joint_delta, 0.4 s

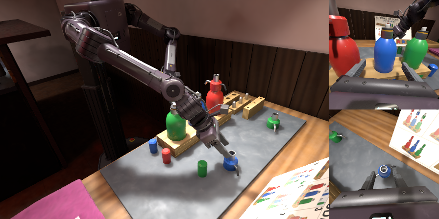R joints 87 41 -125 52 -21 12 -72, 738 -389 102, 59 11 -80, 18 -98 -1, 50. L joints 63 12 -119 80 35 -27 -107, 555 -168 117, 71 -68 -21, -69 -72 0, 104. Torso joints 782. Base. Camera 744 -907 585, -34 78 -53, 93 35 -8

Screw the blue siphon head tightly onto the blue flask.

R442432506380522539505500 L486445522404464530531500 B500500500
